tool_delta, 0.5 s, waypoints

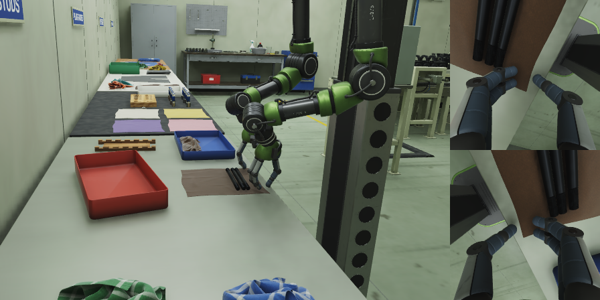R 113 474 1405, -7 100 -5, -100 -7 5, 26, tips 0 -22 145, 12 21 146, -12 21 147. L 144 473 1219, -8 100 2, 89 6 45, 25, tips 0 22 146, 12 -21 146, -12 -21 146. Base. Camera 1316, 1 29 96, 100 -4 0

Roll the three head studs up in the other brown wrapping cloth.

R500500505500500500501t500500500m500500500 L500499505500500500501t500500500i500500500m500500500 B500500500
